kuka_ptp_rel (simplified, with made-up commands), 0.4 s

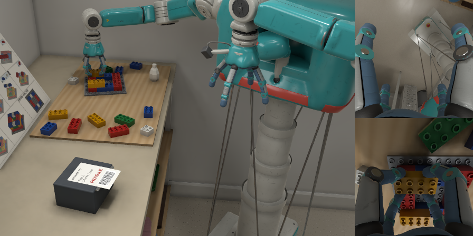R joints -36 59 40 84 -112 89 54, 120 -735 852, 1 0 -100, -1 100 0, 41, tips 0 -26 122, 27 0 122, 0 28 122, -28 0 122. L joints 98 26 -66 100 -80 96 5, 353 -5 1089, 0 0 -100, 0 -100 0, 126, tips 0 73 123, 73 0 123, 0 -73 123, -73 0 123. Torso joints 474. Base. Camera 1184 359 1541, -72 -47 -51, -56 83 4

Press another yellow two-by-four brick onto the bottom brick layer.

R: PTP_REL {A1 -1.69, A2 0.90, A3 2.24, A4 2.02, A5 1.29, A6 1.68, A7 1.05}
R: GRIP(46.6)
R: SET_thumb({thumb_x 0.0, thumb_y -25.2, thumb_z 11.0})
R: SET_index({index_x 33.8, index_y 0.0, index_z 17.3})
R: SET_middle({middle_x 0.0, middle_y 33.8, middle_z 17.1})
R: SET_ring({ring_x -33.9, ring_y 0.0, ring_z 16.7})
L: PTP_REL {A1 -0.16, A2 0.42, A3 0.10, A4 0.61, A5 0.01, A6 -0.08, A7 0.17}
